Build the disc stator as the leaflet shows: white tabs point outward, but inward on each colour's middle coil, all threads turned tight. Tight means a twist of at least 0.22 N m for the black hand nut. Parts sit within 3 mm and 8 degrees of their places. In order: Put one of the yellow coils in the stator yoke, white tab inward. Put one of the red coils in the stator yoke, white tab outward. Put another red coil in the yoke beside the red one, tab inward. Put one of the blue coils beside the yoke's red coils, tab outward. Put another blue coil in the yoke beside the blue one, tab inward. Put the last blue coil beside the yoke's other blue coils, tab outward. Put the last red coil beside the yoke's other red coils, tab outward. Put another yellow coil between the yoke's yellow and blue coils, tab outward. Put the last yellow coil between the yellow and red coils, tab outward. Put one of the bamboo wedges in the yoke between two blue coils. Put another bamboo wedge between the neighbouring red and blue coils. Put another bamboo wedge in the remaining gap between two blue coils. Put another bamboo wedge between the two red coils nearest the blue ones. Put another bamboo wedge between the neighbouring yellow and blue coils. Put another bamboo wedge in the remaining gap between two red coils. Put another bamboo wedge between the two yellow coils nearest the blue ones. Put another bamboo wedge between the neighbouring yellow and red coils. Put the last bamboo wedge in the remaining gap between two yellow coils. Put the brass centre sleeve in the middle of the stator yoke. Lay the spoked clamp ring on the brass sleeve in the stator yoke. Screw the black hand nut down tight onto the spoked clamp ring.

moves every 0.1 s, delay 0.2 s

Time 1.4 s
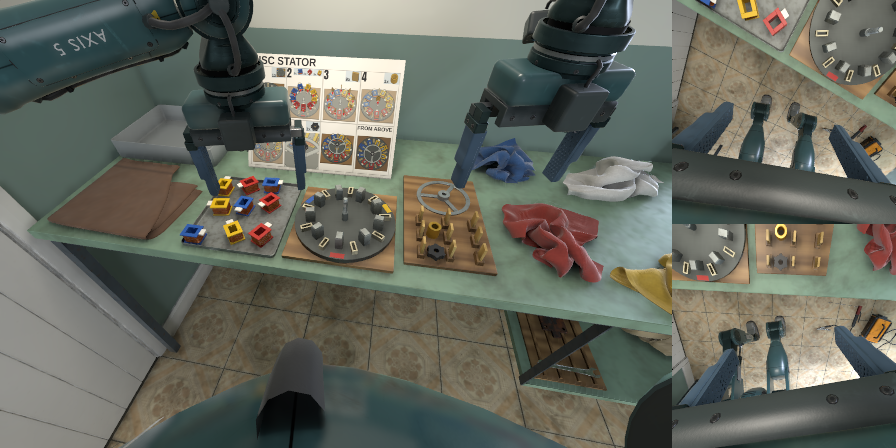C546 R549559322500600500599500510110e603488271 L469568331499600500599501511110e404528297

hold
B504502494
B516507480
B530514462
B542519448
B548521441
B547520442
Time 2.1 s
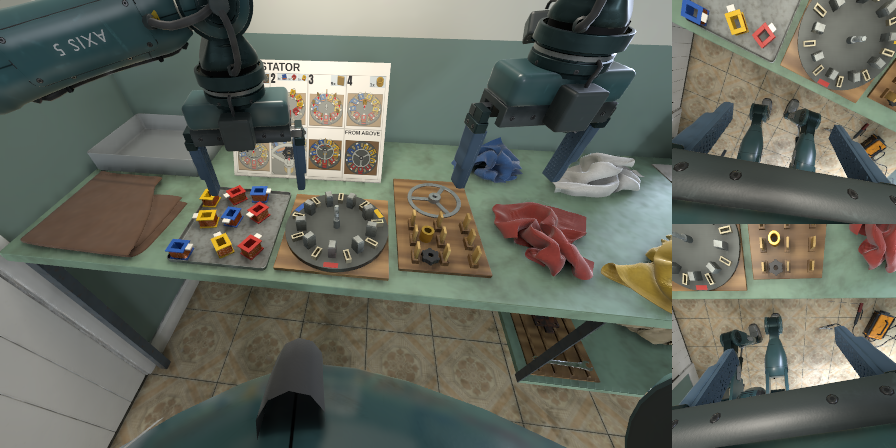C546 R549559322500600500599500510110e603489271 L469568331499600500599501511110e404528297

B540517449
B528513464
B513506483
hold
hold
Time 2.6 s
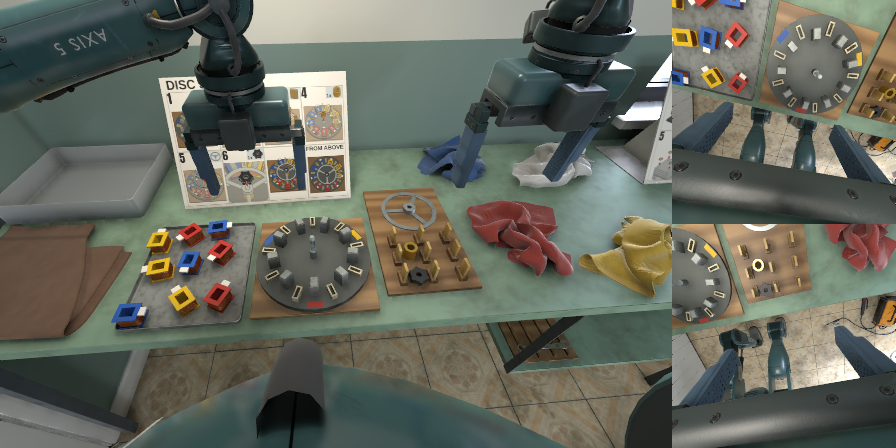C546 R549559322500600500599500510110e603488270 L469568331499600499599501511110e405528297

hold
hold
hold
hold
R511499502500502500500 L490506500500497500460
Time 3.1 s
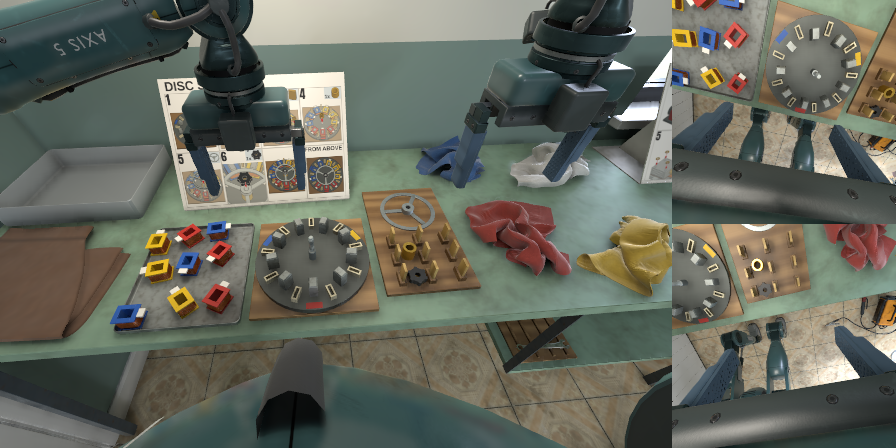C546 R549559322500600500599500510110e603489271 L469568331499600500599501511110e404528297

R523498506500505500500 L479514501500492500460
R536496509500508500500 L468521502500480500460
R545495511500511500500 L461525502500469500460
R548497511500513500500 L456528502500464500460
R544499511500512500500 L455528502500463500468
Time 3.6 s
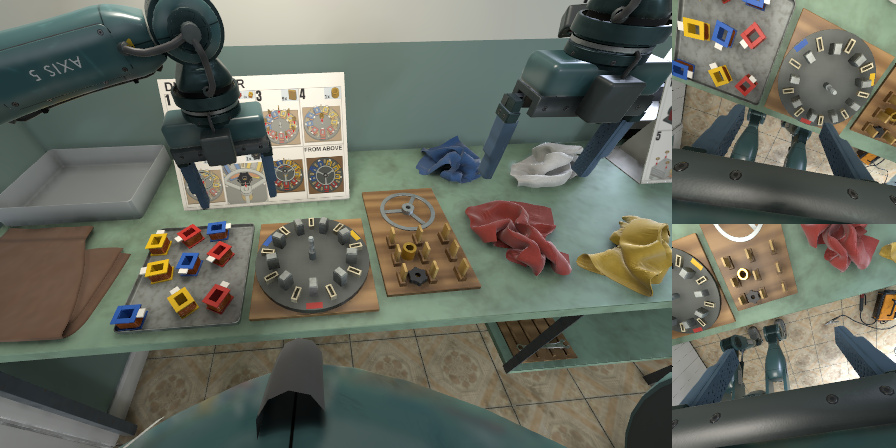C546 R561557325500600500600500501110e607492268 L458574332499600500595501532081e398531294

R531503508500508500500 L455529502500463500500
R518506505500504499500 L455529503500462500500
R508505502500502499500 L455529503500462500500
L454529502500462500500
L456530502501463500500e483507478
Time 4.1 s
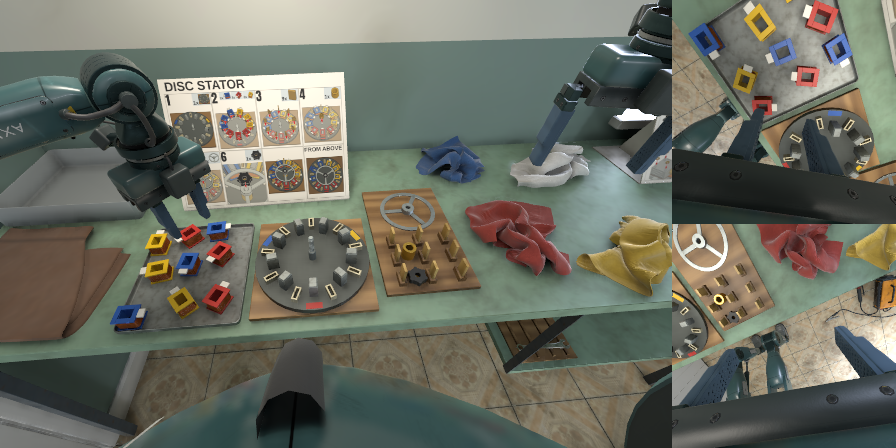C546 R578559329499600500599501486110e615499263 L432592333500600499545500589045e380540279

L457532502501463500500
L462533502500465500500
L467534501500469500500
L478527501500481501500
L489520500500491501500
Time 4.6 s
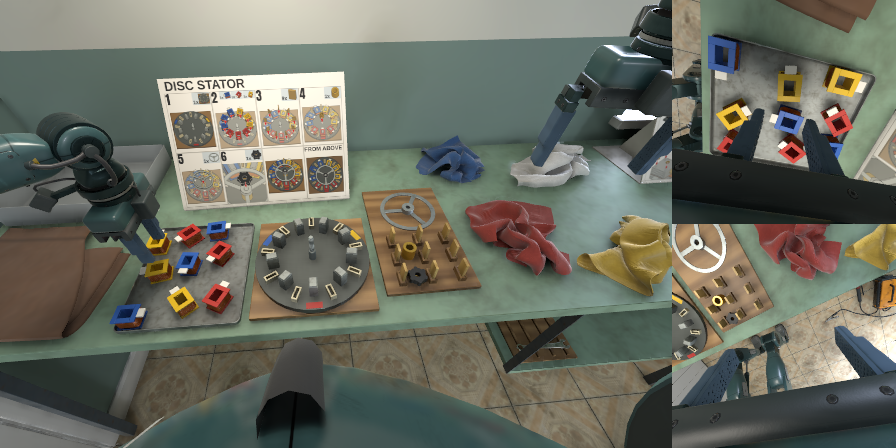C546 R578558329500600500599500485110e615499263 L410609334500600500480500598045e373546270

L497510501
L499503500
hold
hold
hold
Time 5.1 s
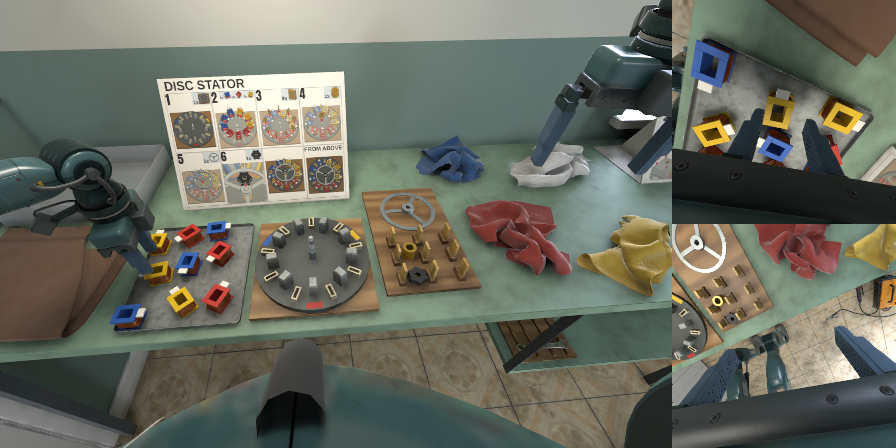C546 R578558329500600500599500485110e615499263 L407614334499600500472500596045e373548269

hold
L503494494
L505490489500500499500
L505497489
L504506491
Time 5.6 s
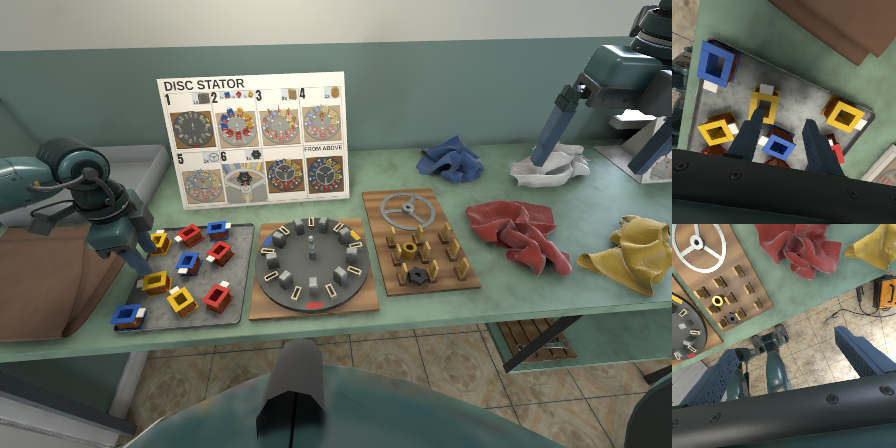C546 R578558329500600500599500485110e615499263 L408612332500600500472500596045e372547267

L502507495
hold
hold
L501508496500499500500
L502514492
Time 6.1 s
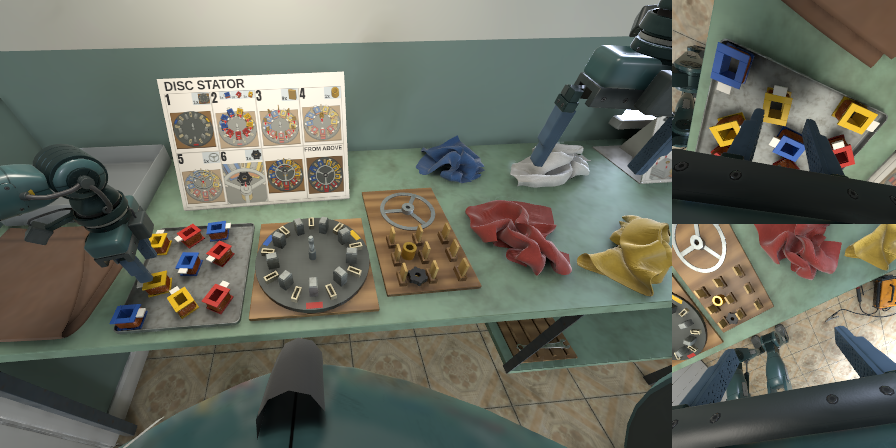C546 R578558329500600500599500485110e615499263 L409614330500600500472500596045e371547266

L501514493
L501509497
L501510499
L500512499
L500511500
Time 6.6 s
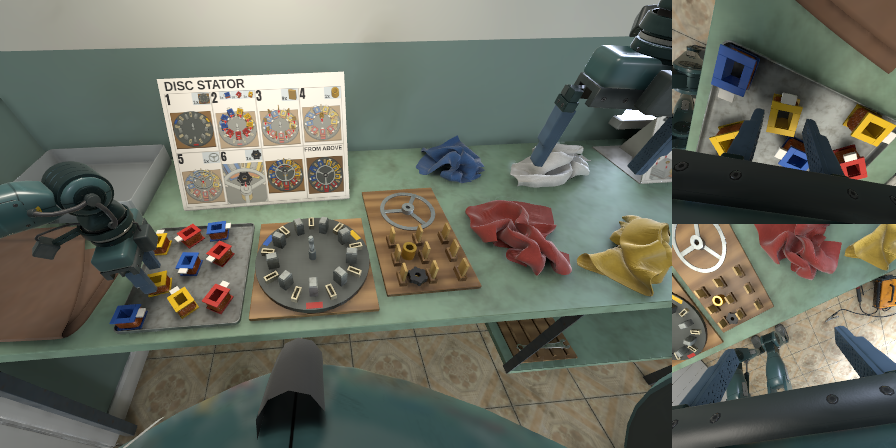C546 R578558329500600500599500485110e615499263 L410620327500600500471500596045e371549265

L500506500501500500477
L500503500
hold
L500500500
hold
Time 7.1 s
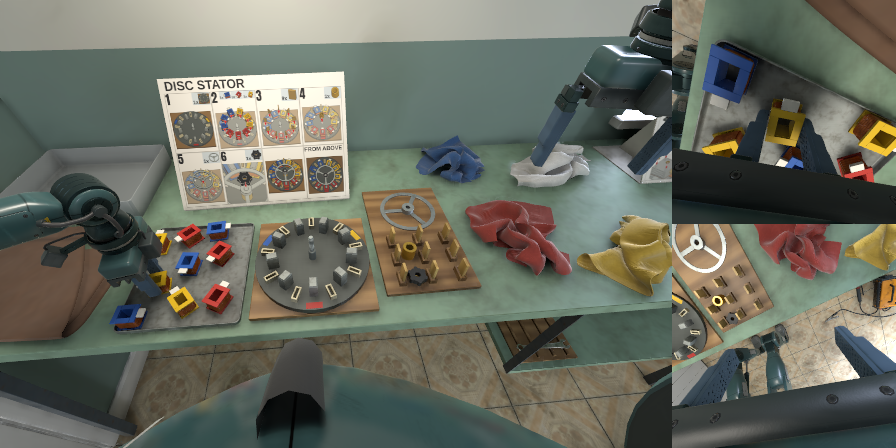C546 R578558329500600500599500485110e615499263 L410624327500600501471499596034e371551265

hold
L500498500
L500488500
L500476501
L502465501500499500500
L507458502
L522459506499497500500e507485515
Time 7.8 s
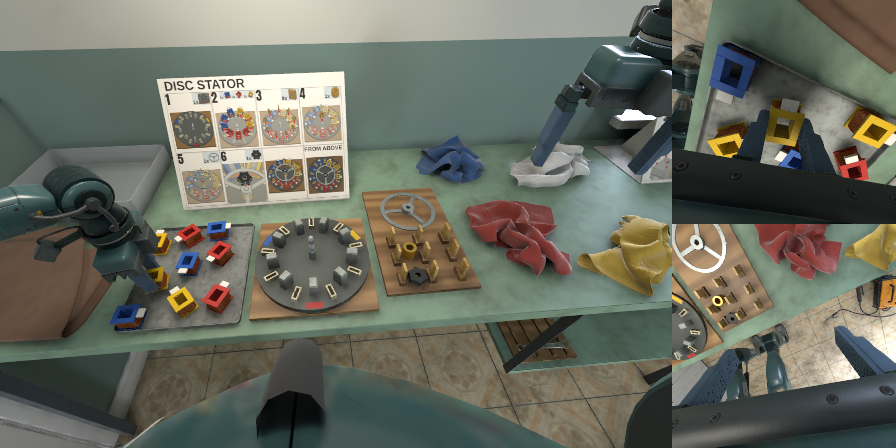C546 R578558329500600500599500485110e615499263 L410617327500600501471499596033e371548264

L539465511499495500500
L552479516500494500500
L560493518500494500500
L563500518500494500500
L562500518500494500500
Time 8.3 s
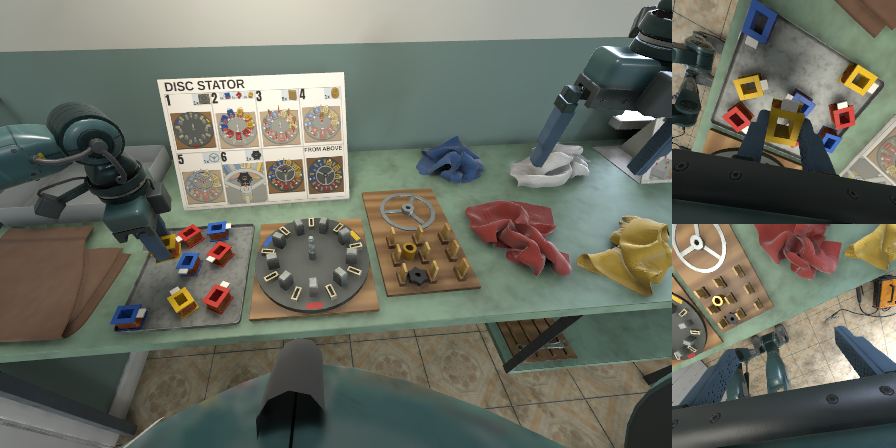C546 R578559329500600500599500485110e615499263 L428600333500600500464500593033e380544279

L562500518500494499500e543498536
L562500518501494499500e547499533
L563499518501494500500e552502530
L562500518501494500500e555501526
L562500518501494499500
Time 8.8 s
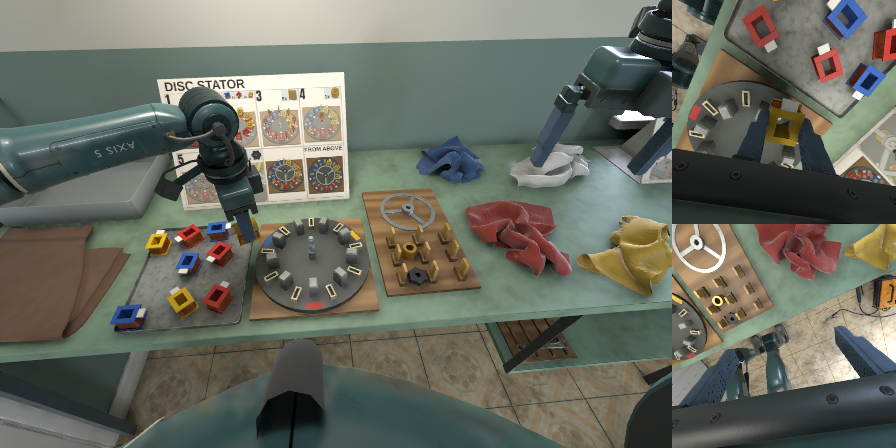C546 R578559329500600500599500486110e615499263 L462600342500600500453500588033e406544299

L561500518501494499500
L557505517501495500500
L548512515501496500500
L530517510
R500500500 L513518505
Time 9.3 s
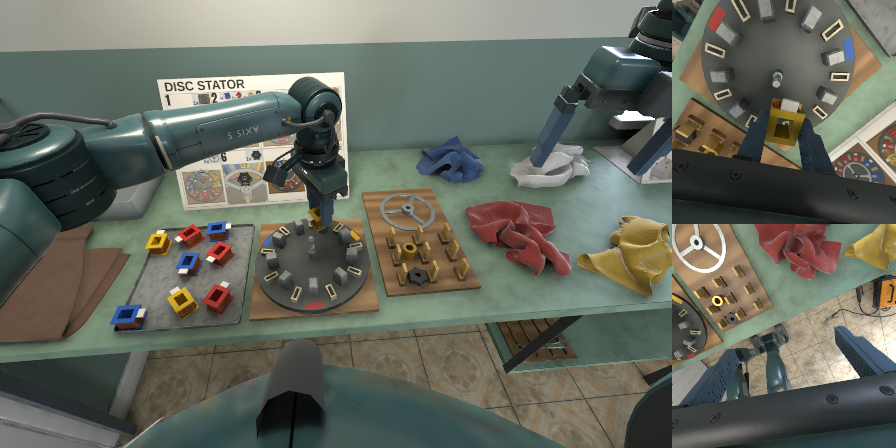C546 R578559329500600500599500485110e615499263 L492601351500600500445500583033e432545306

L503511502
L500504501500499500500
hold
L499500500500500500500
hold
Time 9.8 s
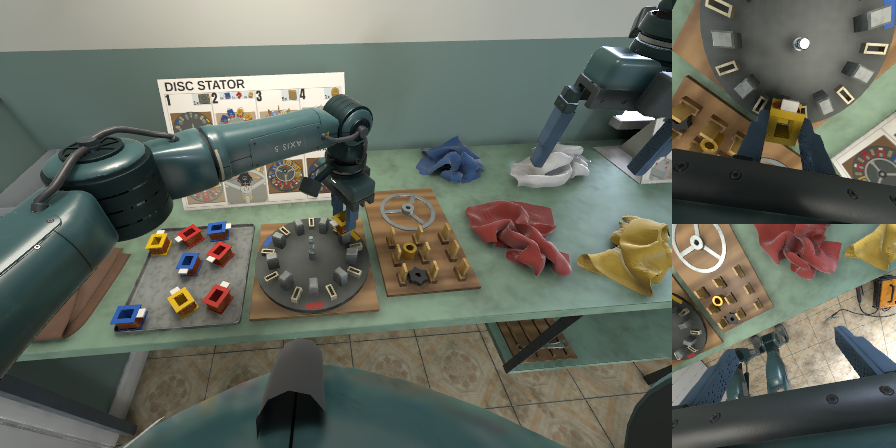C546 R578559329500600500599500485110e615499263 L501608354500600500442500582033e443548306

hold
L500503500
L501508499
L501510499500501500500
L500510499
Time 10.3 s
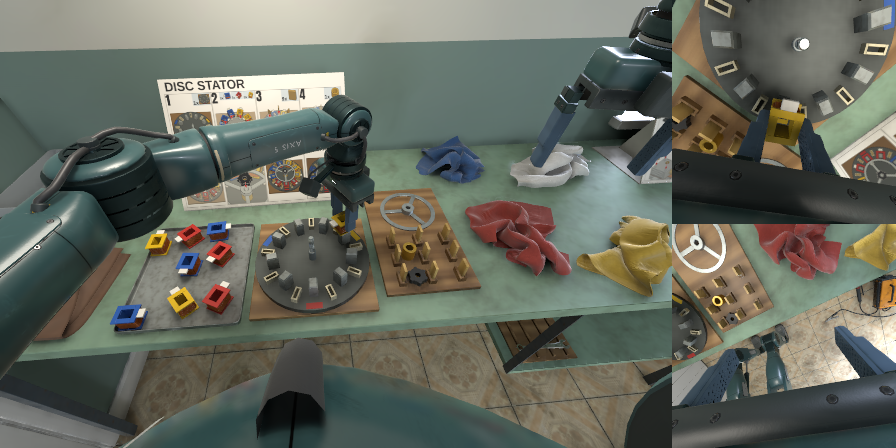C546 R578559329500600500599500485110e615499263 L501609353500600500443500582033e442549306

L500511499
L500513500
L500513500
L500511500
L500508499
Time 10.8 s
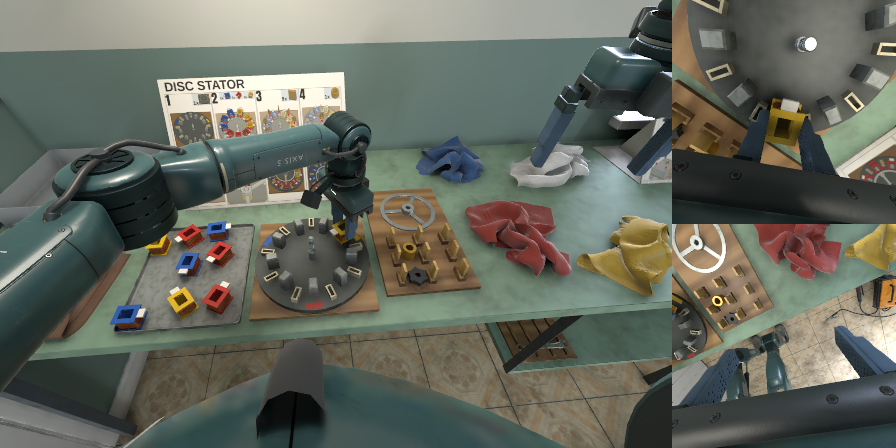C546 R578559329500600500599500485110e615499263 L501615353500600500443500582033e443552306

L499506500
hold
hold
L500500499
hold
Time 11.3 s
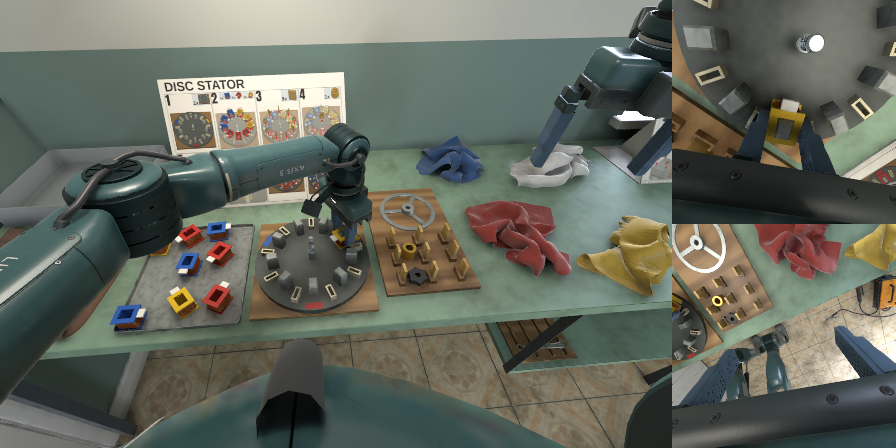C546 R578559329500600500599500485110e615499263 L501619353500600501443500582033e443554306

L500500499500500500510
L500500499500500500508
hold
hold
L500498500
L500489500
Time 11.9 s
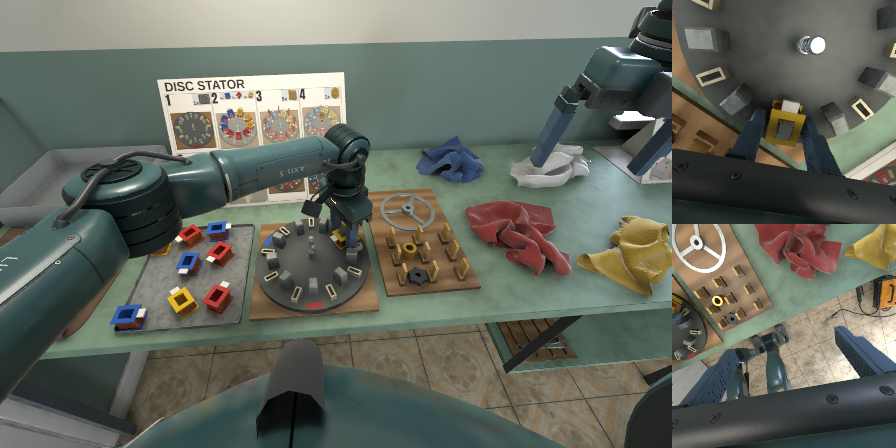C546 R578559329500600500599500485110e615499263 L501619353500600501443499582041e443554306

L498478500500499500504
L490468500500497500500
L479465498499495500500
L462475496499491500500
L447489494500488500500
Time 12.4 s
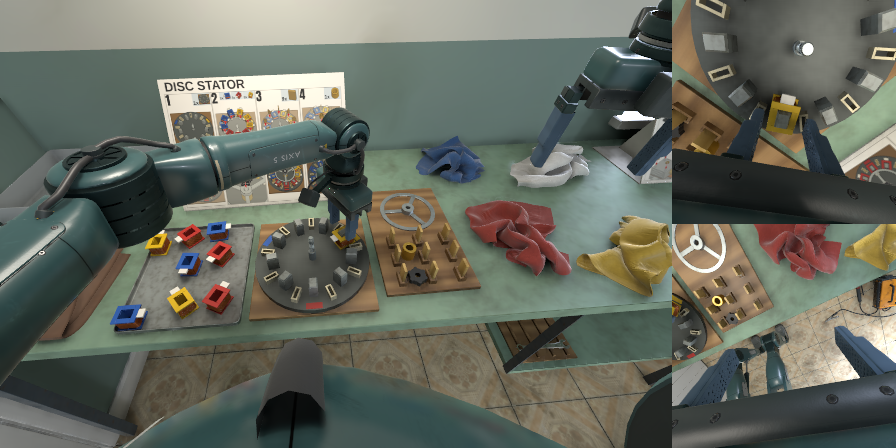C546 R578559329500600500599500485110e615499263 L498608353500600501441499581045e437547307

L438497493499487500500
L438499493499488500500
L438500493499487500500
L439501493499487500500
L438502493499487500500
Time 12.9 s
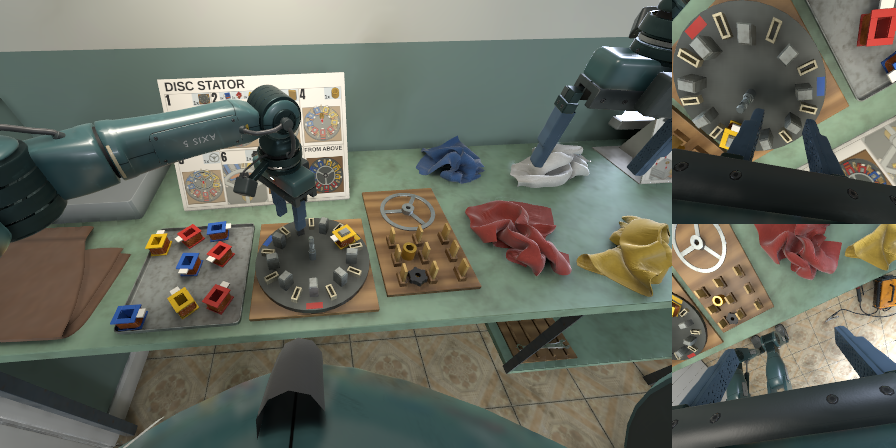C546 R578559329500600500599500485110e615499263 L468603350500600501425499566045e408546300

L441505493500488500500
L451517494500489500500
L465529495499490501500
L481530497499494501500
L493522499500497500500
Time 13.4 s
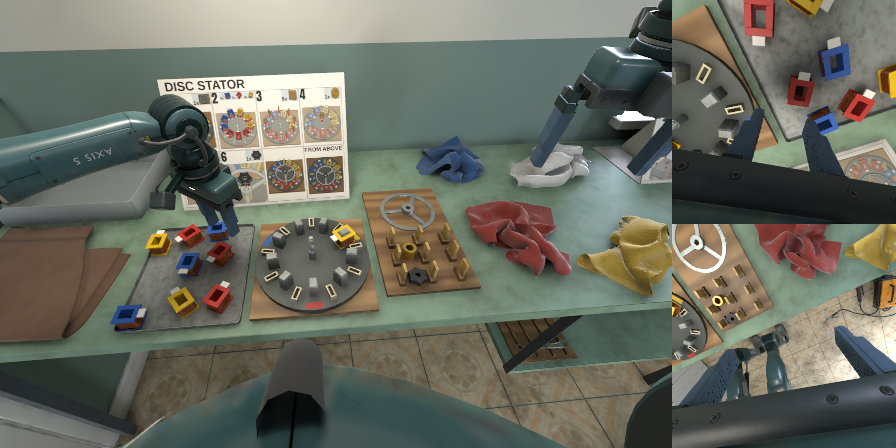C546 R578559329500600500599500485110e615499263 L438608346500600500412500547045e390549288

L498511500
L499504500
hold
hold
hold
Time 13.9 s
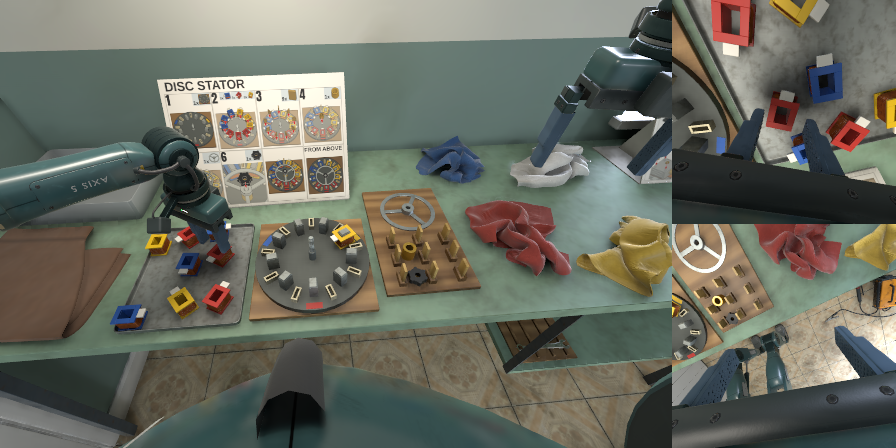C546 R578559329500600500599500485110e615499263 L435616346500600500410500543045e389551287

hold
L502506500500501500500
L502513500
L501516499500501500500
L500514500
L500510500
L500506500500500500477
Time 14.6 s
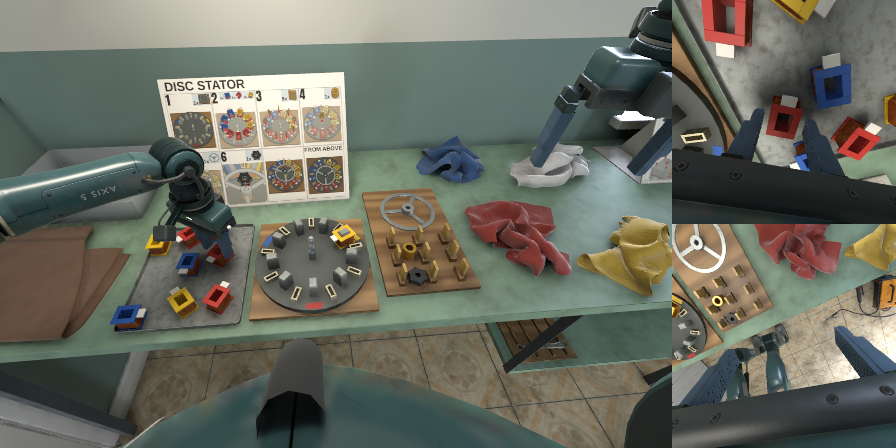C546 R578559329500600500599500485110e615499263 L435621345500600500410500544045e390553288

L500503500
hold
hold
L500498500
L500489500
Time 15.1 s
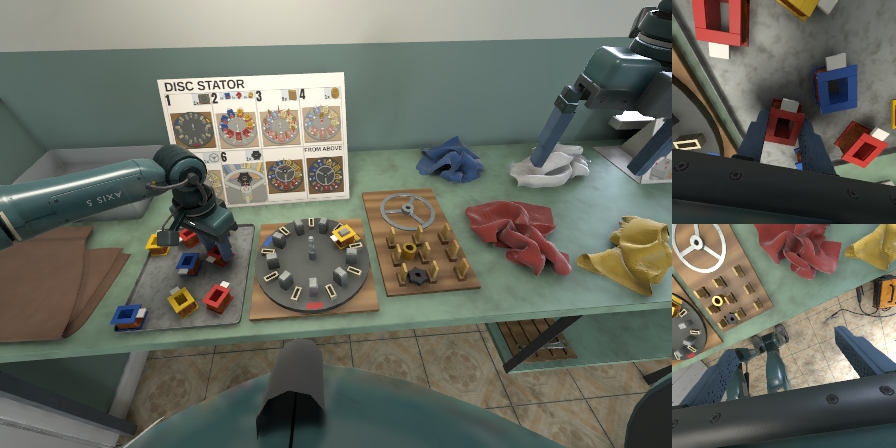C546 R578559329500600500599500485110e615499263 L435624346500600500410500544033e390555288

L501479500
L505471497
L513468493500502500500
L529475485500504500500
L544483477500506500500e512491511
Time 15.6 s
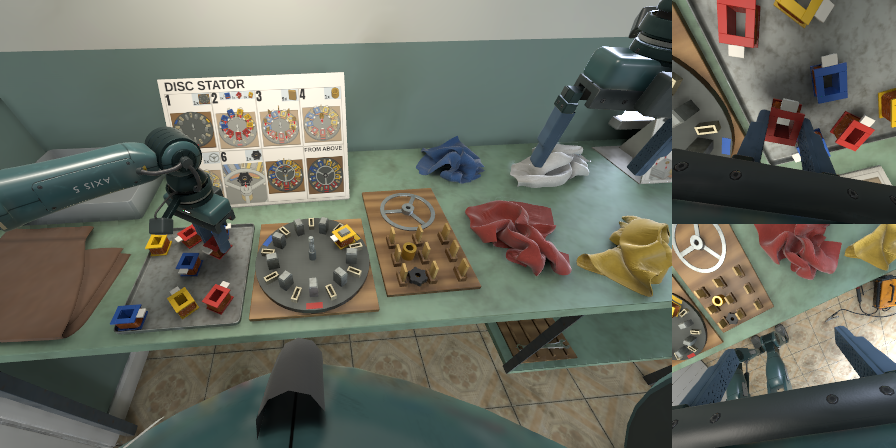C546 R578559329500600500599500485110e615499263 L438612344500600500411500545033e389550288

L551489473500506500500
L552492472500506500500
L549495473499506500500
L543497477499506500500
L530502484
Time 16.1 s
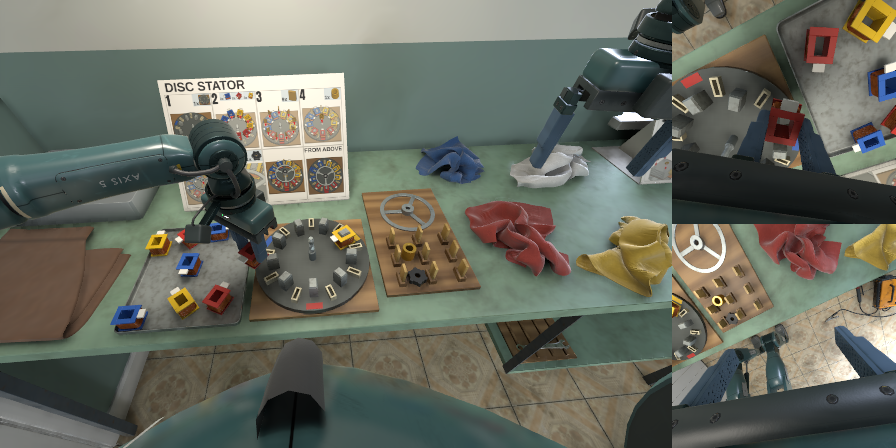C546 R578559329500600500599500485110e615499263 L464607330499600500416499555033e398548295

L517506490500501499500
L508505495
hold
hold
hold
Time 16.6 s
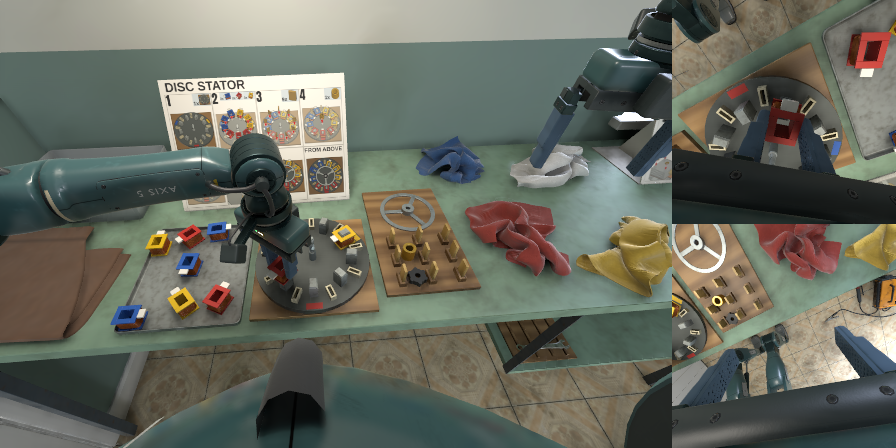C546 R578559329500600500599500485110e615499263 L473608325500600500418500558033e403550297

L499503501500501500500
L499506502
L499509501
L500509500
L500511500
L500513500
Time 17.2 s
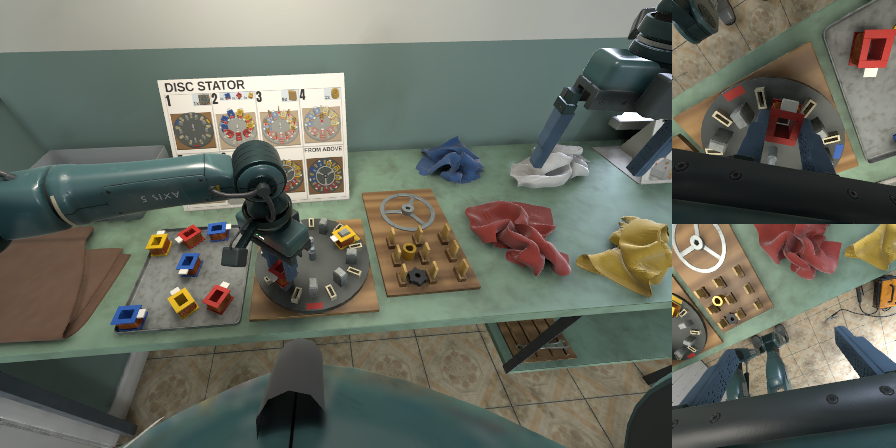C546 R578559329500600500599500485110e615499263 L472612326500600500419500558033e403551297

L500513500
L500511500
L500509500
L500506500
hold
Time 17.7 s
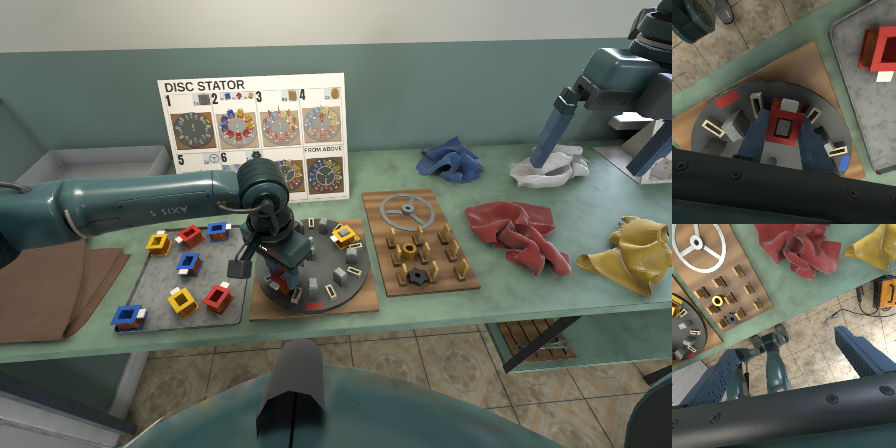C546 R578559329500600500599500485110e615499263 L473618326500600500419500558033e404554297

L500500500
hold
hold
L500500500500500500510
L500500500500500500508
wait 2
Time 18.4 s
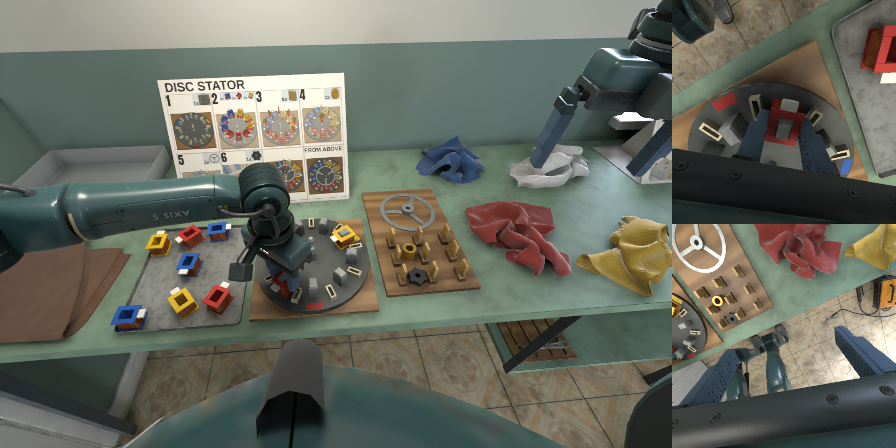C546 R578559329500600500599500485110e615499263 L473619326500600500419500558042e404555297

L500495500
L500485500
L492480498500498500504
L477482495500495500500
L462489493500492500500
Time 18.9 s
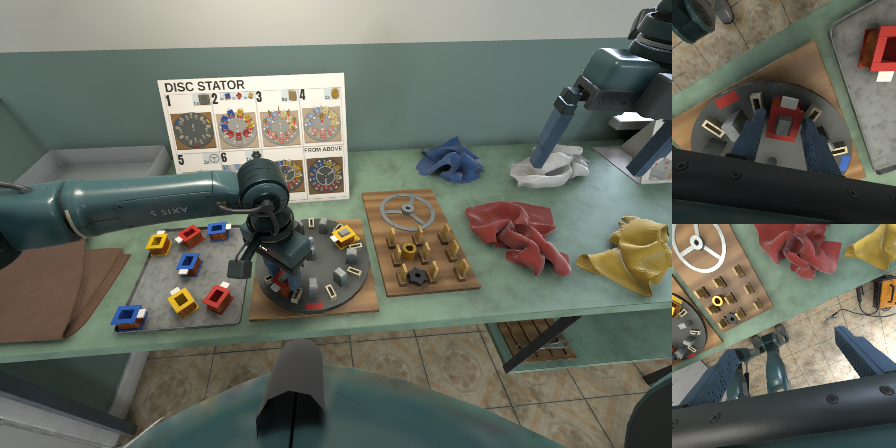C546 R578559329500600500599500485110e615499263 L472615326500600500419500558041e402552296

L451499490499489500500
L449506489499488500500
L453508490500489501500e466498469
L464509492500492501500e476497476
L477510495500495500500
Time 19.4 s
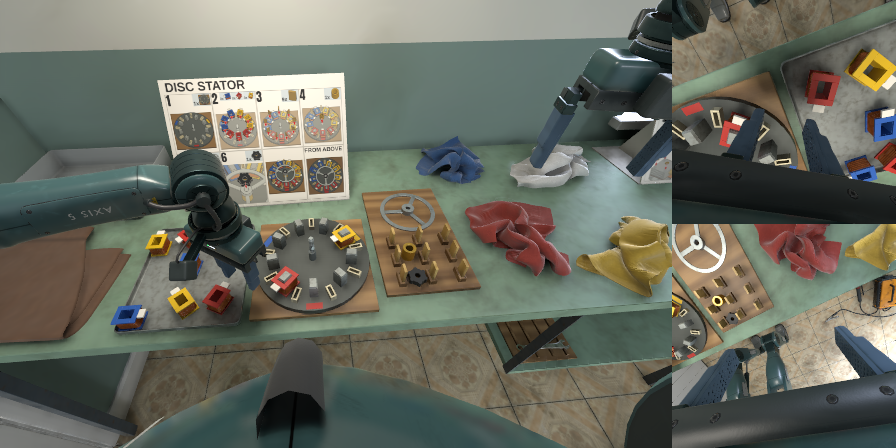C546 R578559329500600500599500485110e615499263 L450613321500600500410500543045e384550282

L488509498
hold
hold
hold
L500500500
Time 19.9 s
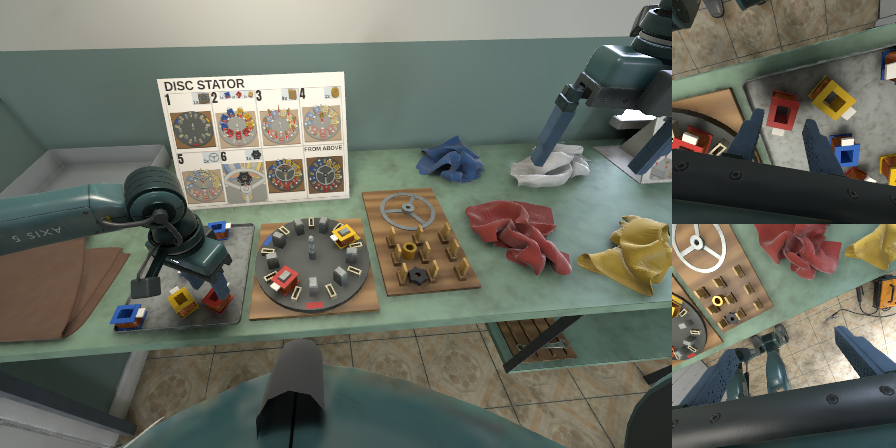C546 R578558329500600500599500485110e615499263 L441616319500600500407500537045e380550278

L500501500
L501507500
L501513499499499500500
L500515499
L500514500
L500510500
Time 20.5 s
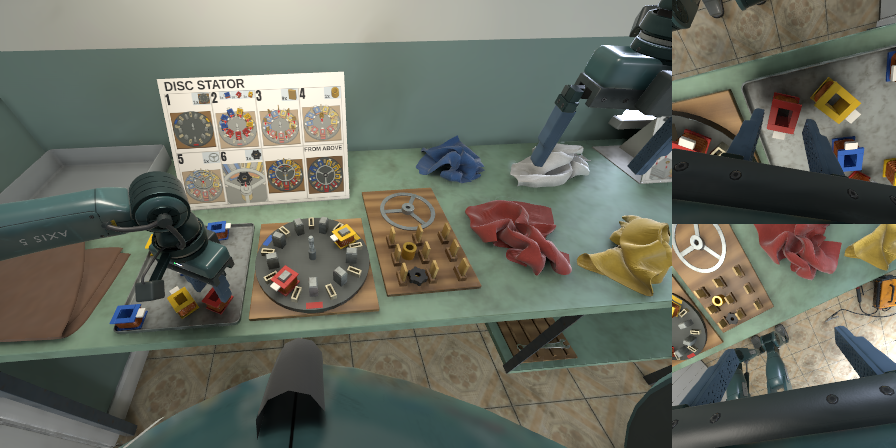C546 R578558329500600500599500485110e615499263 L441620319500600499407500536045e380552278

L500507500501500500477
L500503500
L500501500500500500500
hold
L500498500
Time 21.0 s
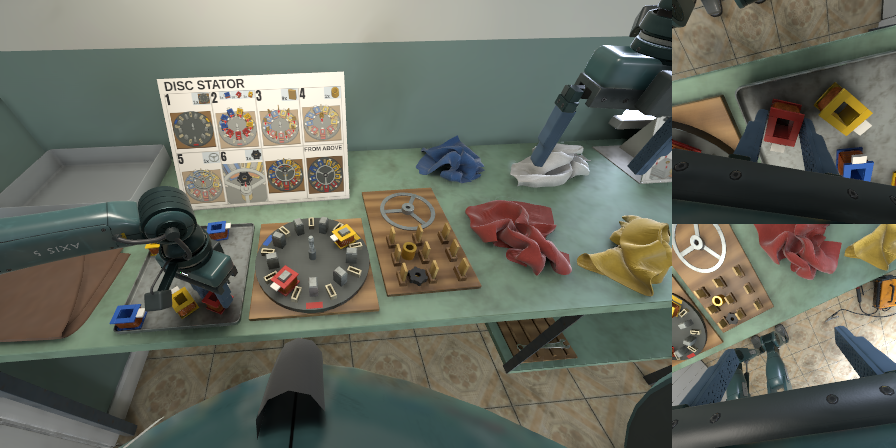C546 R578558329500600500599500485110e615499263 L441624319500600500407500536034e380554278

L500489500
L501477500
L507470501500498500500
L516469501500495500500
L534476503500490500500
